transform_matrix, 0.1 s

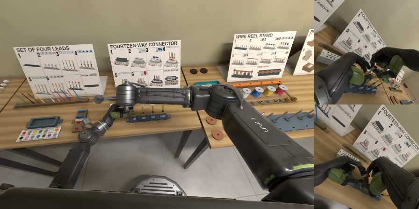R 457 147 923, 0 -1 -100, 99 16 0, 0, tips 17 34 107, 19 54 108, 7 44 67, -10 42 59, -22 40 54. L 452 156 909, 28 -96 -5, -96 -28 -4, 14, tips 15 -32 125, 24 -62 126, 6 -61 126, -10 -40 66, -21 -39 60. Base. Head 3 53. Camera 97 6 1420, 60 3 -80, 5 -100 0
right matrix: -0.165 0.986 -0.002 0.457 0.986 0.165 -0.006 0.147 -0.006 -0.003 -1.000 0.923; gripper: 0.000; thumb: 0.017 0.034 0.107; index: 0.019 0.054 0.108; middle: 0.007 0.044 0.067; ring: -0.010 0.042 0.059; little: -0.022 0.040 0.054
left matrix: -0.026 -0.960 0.277 0.452 -0.054 -0.276 -0.960 0.156 0.998 -0.040 -0.045 0.909; gripper: 0.014; thumb: 0.015 -0.032 0.125; index: 0.024 -0.062 0.126; middle: 0.006 -0.061 0.126; ring: -0.010 -0.040 0.066; little: -0.021 -0.039 0.060
base: 0.000 0.000 0.000
head: 0.052 0.919

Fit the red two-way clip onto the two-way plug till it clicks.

right matrix: -0.156 0.988 0.011 0.457 0.988 0.156 -0.006 0.146 -0.008 0.010 -1.000 0.924; thumb: 0.018 0.037 0.106; index: 0.020 0.051 0.106; ring: -0.010 0.042 0.060; little: -0.021 0.040 0.055
left matrix: -0.026 -0.960 0.278 0.452 -0.057 -0.276 -0.959 0.156 0.998 -0.041 -0.047 0.909; thumb: 0.015 -0.031 0.125; index: 0.024 -0.061 0.126; ring: -0.010 -0.040 0.065; little: -0.021 -0.039 0.059
